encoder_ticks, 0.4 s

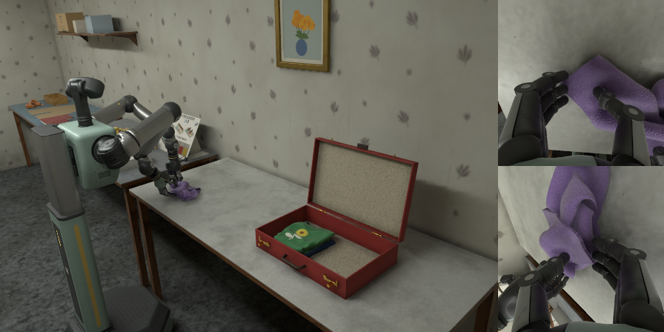R joints 111 -6 -132 134 -66 -46 36, 431 -31 49, 63 13 -77, -74 -18 -64, 34, tips 0 -27 144, 23 25 146, 0 25 146, -23 25 146. L joints 107 16 -128 97 -57 11 -100, 527 103 22, 1 2 -100, 1 -100 -2, 38, tips 0 28 144, 23 -27 147, 0 -28 146, -23 -27 147. Torso joints 686. Base. Camera -512 -1877 949, 58 73 -36, 76 -64 -6
3316,1975,544,3577,1295,1520,2463,34,0,-27,144,23,25,146,0,25,146,-23,25,146,3263,2232,596,3157,1401,2172,908,38,0,28,144,23,-27,147,0,-28,146,-23,-27,147,686,0,0,2048

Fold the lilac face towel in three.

3316,1977,545,3576,1297,1521,2460,34,0,-27,144,23,25,146,0,25,147,-23,25,146,3256,2249,596,3158,1416,2173,895,39,0,29,145,23,-27,147,0,-28,147,-23,-27,147,686,0,0,2048
